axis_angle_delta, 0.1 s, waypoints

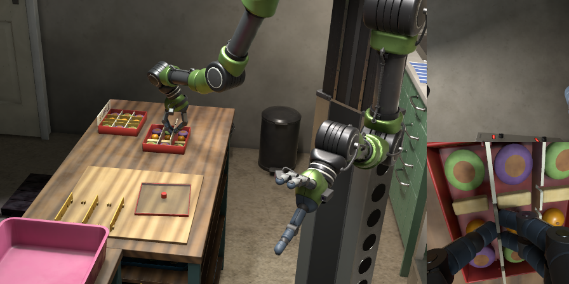R 110 -681 66, 4 -11 -99, 74 -66 10, 0, tips 0 -8 145, 12 7 146, -12 8 146. L 531 382 423, 94 34 0, 0 0 -100, 126, tips 0 75 145, 12 -74 147, -12 -74 147. Base. Camera 1175 1027 1023, -53 -72 -45, -81 58 3

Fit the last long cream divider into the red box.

right position: 0.1 0.1 -0.6; thumb: 0.0 0.9 -0.4; index: 0.0 -0.7 -0.3; middle: 0.0 -0.7 -0.3
left position: 0.0 0.1 0.0; rotation: 0.46 0.78 -0.43 0.5; index: 0.0 0.0 0.0; middle: 0.0 0.0 0.0
base: 0.0 0.0 0.0
